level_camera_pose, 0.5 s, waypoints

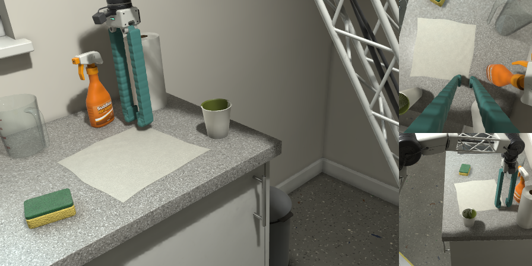R -218 470 1052, 0 100 -1, -74 1 67, 35. Camera 1418, -3 46 89, 100 7 0
R445618513500600499426501567035

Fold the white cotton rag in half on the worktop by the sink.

R445620513500600500426500567035
